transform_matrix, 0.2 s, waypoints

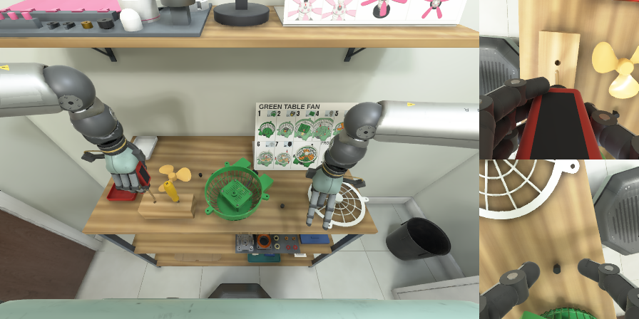R 431 -248 150, 1 1 -100, -98 21 0, 34, tips 0 -27 145, 23 103 129, 0 25 147, -23 100 132. L 450 307 220, 1 0 -100, 100 0 1, 35, tips 0 25 144, 23 -17 145, 0 -28 146, -23 -26 146. Base. Head 0 50. Camera 132 1 698, 64 0 -77, 0 -100 0
right matrix: -0.208 -0.978 0.005 0.431 -0.978 0.208 0.010 -0.248 -0.011 -0.003 -1.000 0.150; gripper: 0.034; thumb: 0.000 -0.027 0.145; index: 0.023 0.103 0.129; middle: 0.000 0.025 0.147; ring: -0.023 0.100 0.132
left matrix: -0.001 1.000 0.014 0.450 1.000 0.001 0.005 0.307 0.005 0.014 -1.000 0.220; gripper: 0.035; thumb: 0.000 0.025 0.144; index: 0.023 -0.017 0.145; middle: 0.000 -0.028 0.146; ring: -0.023 -0.026 0.146
base: 0.000 0.000 0.000
head: 0.001 0.874

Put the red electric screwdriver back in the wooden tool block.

right matrix: -0.208 -0.978 0.006 0.430 -0.978 0.208 0.010 -0.248 -0.011 -0.003 -1.000 0.150; gripper: 0.033; thumb: 0.000 -0.026 0.145; middle: 0.000 0.025 0.146; ring: -0.023 0.103 0.128
left matrix: -0.001 1.000 0.014 0.449 1.000 0.001 0.004 0.307 0.004 0.014 -1.000 0.221; gripper: 0.020; thumb: 0.000 -0.017 0.118; index: 0.023 -0.003 0.139; middle: 0.000 -0.002 0.137; ring: -0.023 0.000 0.137
